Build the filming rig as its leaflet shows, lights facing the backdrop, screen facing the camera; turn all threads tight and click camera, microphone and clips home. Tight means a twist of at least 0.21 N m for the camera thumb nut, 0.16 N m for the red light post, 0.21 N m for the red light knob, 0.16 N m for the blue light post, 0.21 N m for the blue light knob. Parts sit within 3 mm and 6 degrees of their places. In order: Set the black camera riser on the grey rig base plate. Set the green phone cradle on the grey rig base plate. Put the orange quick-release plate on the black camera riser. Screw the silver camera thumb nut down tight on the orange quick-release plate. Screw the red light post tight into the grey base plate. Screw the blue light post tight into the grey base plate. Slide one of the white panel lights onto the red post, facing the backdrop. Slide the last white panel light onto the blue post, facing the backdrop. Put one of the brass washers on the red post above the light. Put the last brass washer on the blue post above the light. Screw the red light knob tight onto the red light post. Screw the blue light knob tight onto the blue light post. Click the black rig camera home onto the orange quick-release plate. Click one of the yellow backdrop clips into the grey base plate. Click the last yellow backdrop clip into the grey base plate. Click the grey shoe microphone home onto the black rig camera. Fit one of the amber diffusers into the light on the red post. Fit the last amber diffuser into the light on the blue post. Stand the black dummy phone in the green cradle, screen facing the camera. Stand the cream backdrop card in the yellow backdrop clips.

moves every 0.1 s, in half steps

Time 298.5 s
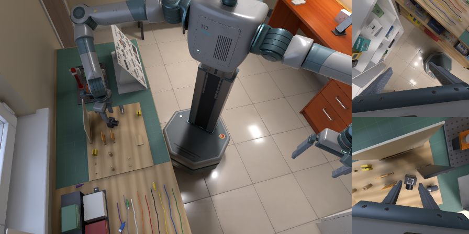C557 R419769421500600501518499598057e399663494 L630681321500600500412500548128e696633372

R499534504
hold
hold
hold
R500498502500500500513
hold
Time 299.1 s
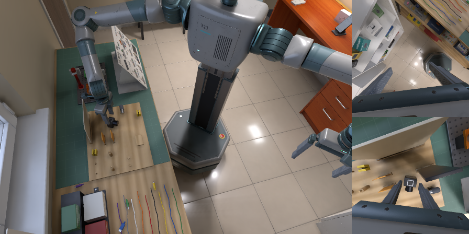C557 R419773421500600500518500598059e400666493 L631681321500600500412500548128e696633372

hold
R502498500
R502500500
R500510500
R498524501
R498542501
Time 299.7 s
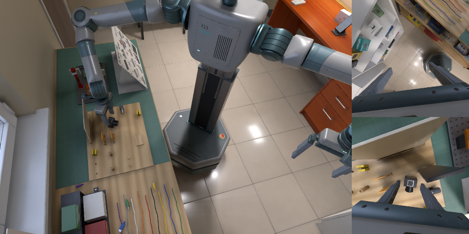C557 R419774421500600500518500598070e400666493 L631681321500600500412500548128e696633372

R500556502
R501554502
R500544502
R500526502
hold
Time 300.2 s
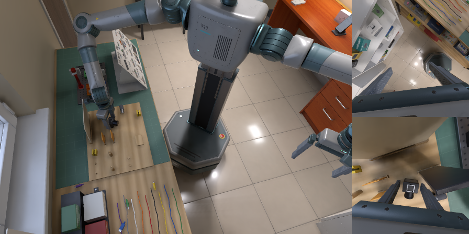C557 R418785421500600501518499598070e401672490 L630681321500600500412500548128e696633372

hold
hold
hold
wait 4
R499498504500500502460
R499498504500500502460
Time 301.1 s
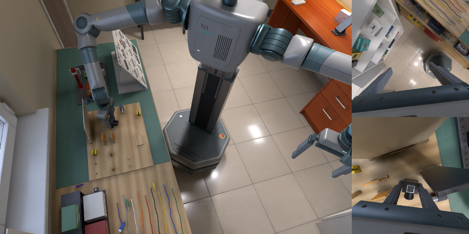C557 R418786421500600500518500598049e401672490 L630681321500600500412500548128e696633372

R501498502500500500460
R501500502500500500490
R501490502498500500490e499492498
R500472502498500500490
R500444500
R502416500
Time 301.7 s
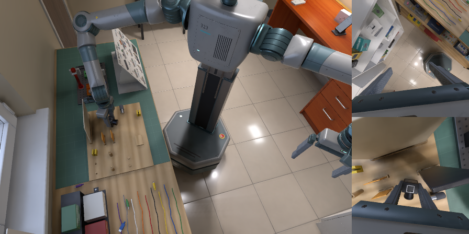C557 R418782421500600500518500598050e401669491 L630681321500600500412500548128e696633372

R502390500
R501370502
R500360510502496500500e490438535
R499358522502486500500e492434543
R495376548502468500500
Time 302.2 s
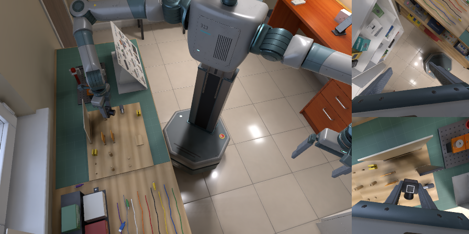C557 R418756422499600500515501599050e399658499 L630681321500600500412500548128e696633372

R492406578502448499500
R488442602500430498500
R483472613500422498500
R478494612500418500500
R471508606502418500500
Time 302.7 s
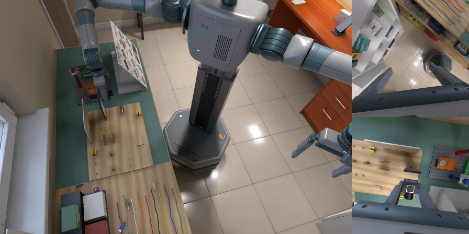C557 R416743442500600500468500595050e402651522 L630681321500600500412500548128e696633372

R464518600502418500500
R457524597502418500500
R450528591500418500500
R442530587500418500500
R433532583500418500500
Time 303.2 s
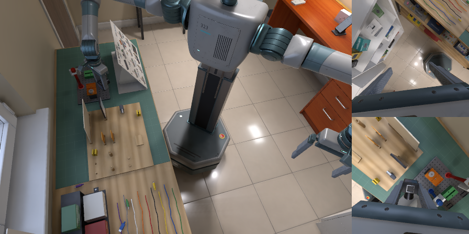C557 R406749462500600500419500559050e408648540 L630681321500600500412500548128e696633372

R424532577500418500500
R417534571500418500500
R411534565500418500500
R410540561500420502500
R413548555500426502500
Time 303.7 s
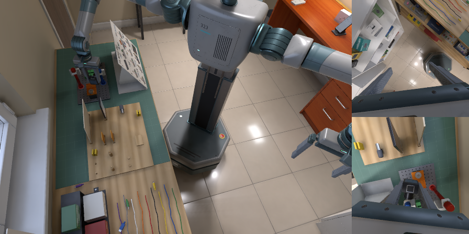C557 R389757477501600500400501503050e412646547 L630681321500600500412500548128e696633372

R428554545501440502500
R452554530501458502500
R474540516
R490522506500490502500
hold
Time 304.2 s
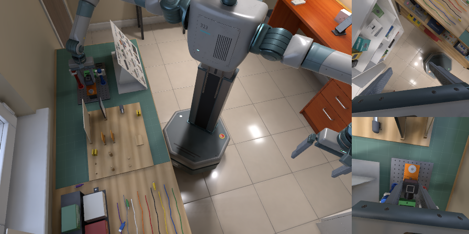C557 R378767483500600500403500474050e410648543 L630681321500600500412500548128e696633372

hold
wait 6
R502496500
hold
hold
R504508501
